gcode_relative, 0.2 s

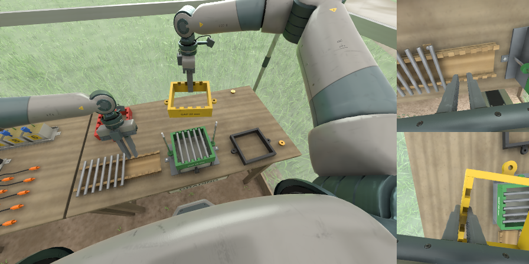R 662 -116 245, 2 0 -100, -98 21 -2, 14. L 450 211 97, -34 -1 -94, 1 -100 1, 19. Base. Camera 127 -17 655, 55 -14 -82, -25 -97 0

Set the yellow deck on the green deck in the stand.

T1 G91 G1 X-37.5 Y16.0 Z18.1 A0.0 B0.0 C3.9 S0.1
T2 G91 G1 X-8.4 Y36.0 Z-18.4
